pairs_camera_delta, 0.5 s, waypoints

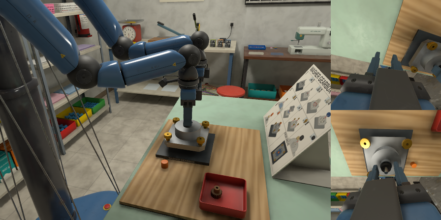R 80 31 826, 3 90 44, -9 44 -89, 44. L 140 -69 995, 3 90 44, -20 44 -88, 35. Base. Camera 1367, -3 -90 -44

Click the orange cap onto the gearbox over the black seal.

R: position x=-9 y=-31 z=-27 rotation rx=+0.0 ry=+0.0 rz=-0.1 grip=-3 | L: rotation rx=+0.0 ry=+0.1 rz=+0.0 | base forward=+0 left=+0 turn_left=+0.0
